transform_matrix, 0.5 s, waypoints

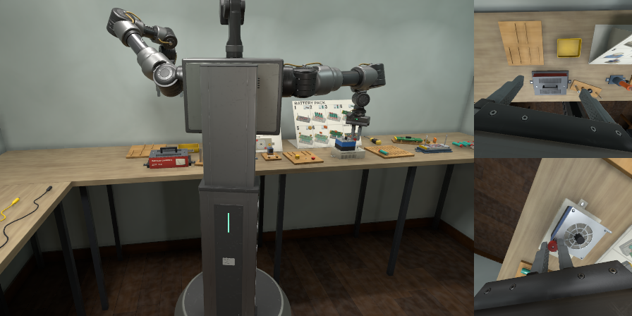R 496 -620 915, -1 0 -100, 56 83 -1, 18. L 455 378 1137, 0 0 -100, 0 -100 0, 110. Base. Camera -1122 -106 1356, 94 8 -34, 8 -100 0
right matrix: -0.827 0.562 -0.011 0.496 0.562 0.827 -0.005 -0.620 0.006 -0.010 -1.000 0.915; gripper: 0.018
left matrix: 1.000 -0.001 0.000 0.455 -0.001 -1.000 0.000 0.378 0.000 0.000 -1.000 1.137; gripper: 0.110
base: 0.000 0.000 0.000

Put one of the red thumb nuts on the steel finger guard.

right matrix: -0.376 0.927 -0.010 0.496 0.927 0.376 -0.003 -0.620 0.001 -0.011 -1.000 0.915; gripper: 0.033
left matrix: 1.000 -0.001 0.000 0.456 -0.001 -1.000 0.000 0.378 0.000 0.000 -1.000 1.138
